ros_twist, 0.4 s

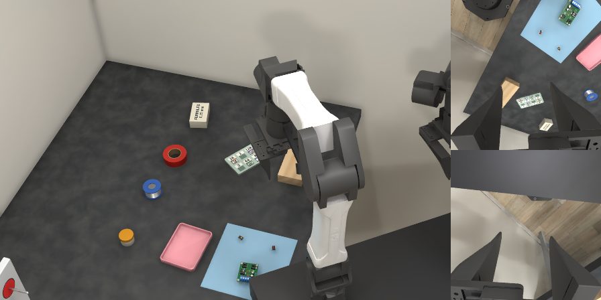R 225 -95 911, -10 -4 -99, 0 100 -4, 75. L 312 290 984, 12 1 -99, -2 100 1, 75. Camera -657 665 2192, 65 -17 -74, -32 -95 -7

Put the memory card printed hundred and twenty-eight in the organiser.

right_twist: {linear: {x: 0.000, y: 0.000, z: 0.000}, angular: {x: 0.00, y: 0.00, z: 0.00}}
right_gripper: {position: 0.075}
left_twist: {linear: {x: -0.067, y: -0.001, z: -0.002}, angular: {x: -0.03, y: 0.28, z: -0.06}}
left_gripper: {position: 0.075}
